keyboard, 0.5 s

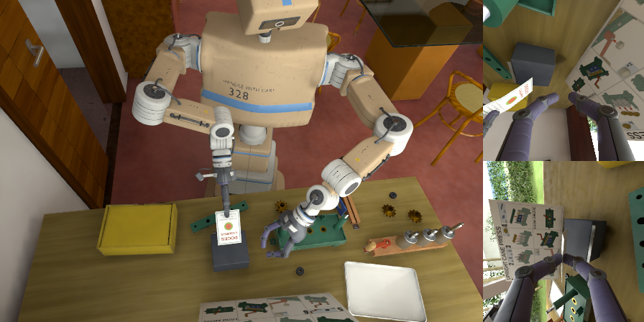R -5 867 394, 11 62 -78, -9 79 61, 0, tips 0 -8 145, 0 4 145. L 119 860 276, -54 77 -34, 46 -6 -89, 14, tips 0 16 146, 0 -15 147. Base. Camera 1047, 4 82 56, 100 -5 0

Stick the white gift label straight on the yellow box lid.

R> d8 r7 s6 q5 L> f5 w21 i2 l3
